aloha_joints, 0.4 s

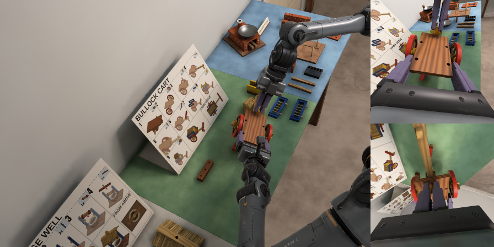R joints 41 52 -51 108 -64 -7 14, 460 -143 163, 15 58 -80, -89 -28 -37, 10. L joints 45 46 -92 111 3 -10 -154, 432 -20 140, 42 -82 -38, -89 -28 -37, 84. Torso joints 573. Base. Camera 141 681 1234, 39 -48 -79, -85 -51 -12
[0.780, 0.795, -1.598, 1.936, 0.059, -0.172, -2.683, 0.89, 0.713, 0.901, -0.892, 1.889, -1.117, -0.121, 0.249, 0.10, 0.573, 0.000, 0.000, 0.000]

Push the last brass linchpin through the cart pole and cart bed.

[0.777, 0.795, -1.598, 1.934, 0.065, -0.167, -2.686, 0.78, 0.697, 0.890, -0.899, 1.856, -1.090, -0.117, 0.212, 0.00, 0.573, 0.000, 0.000, 0.000]
